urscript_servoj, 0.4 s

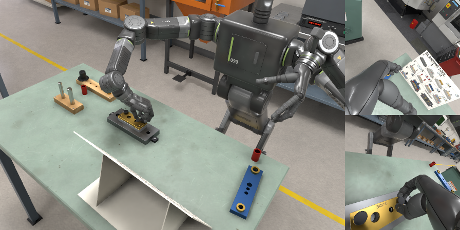R joints 92 43 -108 74 131 -86 -110, 444 -242 69, 0 -1 -100, -70 72 0, 13, tips 16 32 124, 23 60 125, 7 62 125, -10 43 56, -22 42 51. L joints 69 59 -25 138 69 -103 144, 405 214 370, 57 -68 -47, -55 -73 40, 96, tips 15 12 123, 21 -106 124, 4 -106 125, -13 -107 122, -28 -104 102. Torso joints 345. Base. Camera 1087 369 816, -63 -45 -63, -61 79 5
servoj([1.6095, 0.7552, -1.8859, 1.2978, 2.2938, -1.4931, -1.9271]) # right
rq_move(219) # right
set_thumb([0.016, 0.032, 0.124]) # right
set_index([0.023, 0.060, 0.125]) # right
set_middle([0.007, 0.062, 0.125]) # right
set_ring([-0.010, 0.043, 0.056]) # right
set_little([-0.022, 0.042, 0.051]) # right
servoj([1.2013, 1.0293, -0.4320, 2.4128, 1.1983, -1.8004, 2.5192]) # left
rq_move(0) # left
set_thumb([0.015, 0.012, 0.123]) # left
set_index([0.021, -0.106, 0.124]) # left
set_middle([0.004, -0.106, 0.125]) # left
set_ring([-0.013, -0.107, 0.122]) # left
set_little([-0.028, -0.104, 0.102]) # left
set_torso([0.345])
set_base([0.000, 0.000, 0.0000])

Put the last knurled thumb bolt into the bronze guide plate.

servoj([1.6879, 1.0223, -1.9771, 1.6392, 2.2348, -0.9029, -1.1831]) # right
rq_move(254) # right
set_thumb([0.016, 0.050, 0.117]) # right
set_index([0.022, 0.051, 0.122]) # right
set_middle([0.006, 0.050, 0.120]) # right
set_little([-0.021, 0.041, 0.051]) # right
servoj([1.1967, 1.0298, -0.4335, 2.4129, 1.1944, -1.7975, 2.5187]) # left
set_torso([0.346])
